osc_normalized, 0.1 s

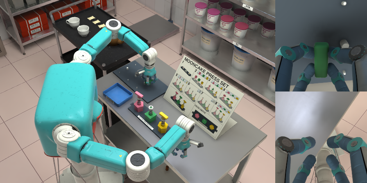R 547 -205 103, -1 0 -100, -93 -36 1, 27, tips 0 -20 123, 20 0 123, 0 20 123, -20 0 123. L 432 355 61, 0 0 -100, -96 27 0, 23, tips 0 18 121, 17 0 121, 0 -18 121, -18 0 121. Base. Camera 319 -1009 1339, 2 71 -71, 100 -4 -1

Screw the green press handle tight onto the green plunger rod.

[0.000, 0.000, 0.000, 0.000, 0.000, 0.000, 0.58, 0.000, 0.000, 0.000, 0.000, 0.000, 0.000, 0.000, 0.000, 0.000, 0.000, 0.000, 0.000, 0.025, -0.070, 0.040, 0.000, -0.002, 0.103, 0.87, 0.000, 0.000, 0.000, 0.000, 0.000, 0.000, 0.000, 0.000, 0.000, -0.006, 0.000, 0.006, 0.000, 0.000, 0.000]
